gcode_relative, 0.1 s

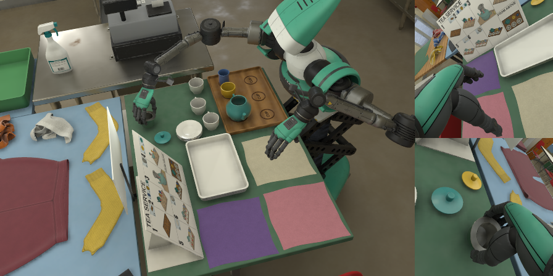R 730 -220 51, 0 0 -100, 82 58 0, 61, tips 15 11 124, 21 85 125, 4 87 125, -13 85 122, -27 83 109. L 400 332 213, 0 1 -100, -100 0 0, 96, tips 15 12 123, 21 -106 124, 4 -106 125, -13 -107 122, -28 -104 102. Base. Camera 968 1095 1282, -24 -64 -73, -90 43 -7

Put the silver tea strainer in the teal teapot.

T1 G91 G1 X0.0 Y0.0 Z3.0 A0.0 B0.0 C0.0 S46.3
